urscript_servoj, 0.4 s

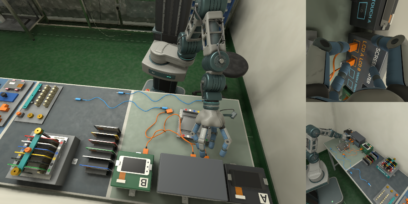R joints -83 57 17 116 6 -3 44, 587 371 86, 73 24 -64, 66 -45 60, 72, tips 0 -35 158, 53 0 161, 0 56 160, -35 0 157. Torso joints 519. Base. Camera 821 218 689, -51 -18 -84, -34 94 0
servoj([-1.4449, 0.9941, 0.3000, 2.0163, 0.1043, -0.0521, 0.7754])
rq_move(140)
set_thumb([0.000, -0.035, 0.158])
set_index([0.053, 0.000, 0.161])
set_middle([0.000, 0.056, 0.160])
set_ring([-0.035, 0.000, 0.157])
set_torso([0.519])
set_base([0.000, 0.000, 0.0000])

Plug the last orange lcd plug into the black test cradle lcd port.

servoj([-1.1942, 1.1399, 0.1451, 2.2241, -0.4471, -0.0064, 0.2942])
rq_move(171)
set_thumb([0.000, -0.036, 0.158])
set_index([0.036, 0.000, 0.157])
set_middle([0.000, 0.036, 0.157])
